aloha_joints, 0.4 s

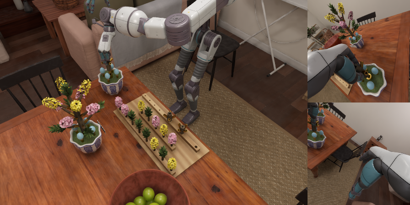R joints -23 67 43 129 65 -73 24, 469 -505 1113, 0 0 -100, 100 0 0, 119, tips 21 -14 152, 30 130 154, 6 130 155. L joints 94 11 -96 91 51 -103 121, 697 -95 1015, -1 0 -100, -75 -66 0, 12, tips 21 -35 153, 23 -79 154, 9 -55 79. Torso joints 551. Base. Camera 1184 900 1866, -42 -50 -76, -75 66 -1
[1.634, 0.196, -1.679, 1.589, 0.898, -1.789, 2.107, 0.10, 0.021, -0.035, 0.153, 0.023, -0.079, 0.154, 0.009, -0.055, 0.079, -0.406, 1.176, 0.752, 2.259, 1.133, -1.271, 0.411, 1.00, 0.021, -0.014, 0.152, 0.030, 0.130, 0.154, 0.006, 0.130, 0.155, 0.551, 0.000, 0.000, 0.000]

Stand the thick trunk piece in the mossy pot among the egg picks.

[1.628, 0.198, -1.679, 1.591, 0.888, -1.783, 2.113, 0.00, 0.022, -0.042, 0.152, 0.024, -0.072, 0.153, 0.009, -0.055, 0.079, -0.405, 1.175, 0.752, 2.259, 1.133, -1.270, 0.411, 1.00, 0.021, -0.014, 0.152, 0.030, 0.130, 0.154, 0.006, 0.130, 0.155, 0.551, 0.000, 0.000, 0.000]
